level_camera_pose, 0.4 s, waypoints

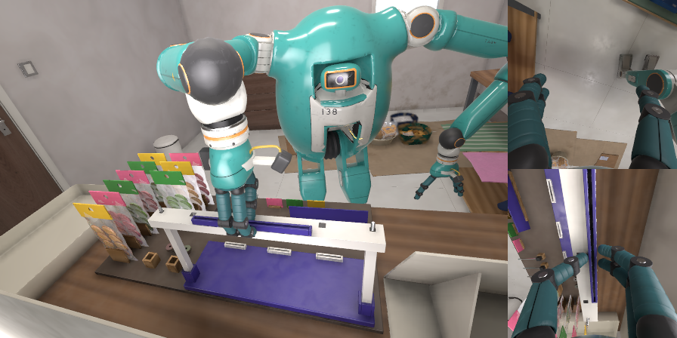R -62 284 312, -2 100 0, -28 0 -96, 14, tips 0 -15 144, 12 16 147, -12 16 147. L 590 709 785, 0 100 0, -100 0 2, 126, tips 0 75 145, 12 -74 147, -12 -74 147. Base. Camera 1298, -9 52 85, 98 18 0
R485571328498600500472500404014t500500500i500500500m500500500 L648677446500600500400500502126t500500500i500500500m500500500 B500500500

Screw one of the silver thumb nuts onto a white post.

R484565332499600500474500403035t500489501i500510500m500510500
